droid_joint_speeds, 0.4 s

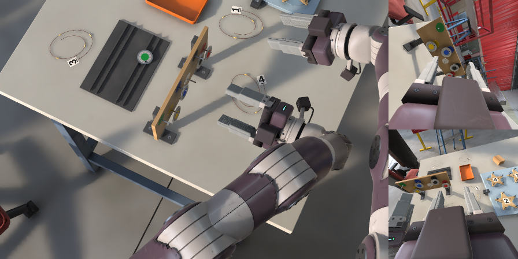R joints -1 50 26 50 -107 -62 64, 636 11 1085, 22 85 -48, 97 -26 -1, 50. L joints -41 67 15 67 116 -98 29, 479 85 1028, 26 96 -10, 55 -6 83, 70. Torso joints 792. Base. Camera 70 77 2160, 29 6 -95, 20 -98 0

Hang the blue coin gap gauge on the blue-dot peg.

done
